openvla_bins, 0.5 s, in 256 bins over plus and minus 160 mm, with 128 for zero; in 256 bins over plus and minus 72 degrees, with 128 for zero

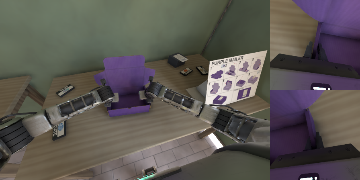R 70 48 659, -9 23 97, 99 -11 12, 9. L -163 65 619, -19 23 96, 98 -2 20, 19. Base. Head -15 49. Camera 1330, 0 -66 -75

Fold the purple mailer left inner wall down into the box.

128 128 128 128 128 128 0 127 133 137 128 129 129 42 128 128 128 128 128
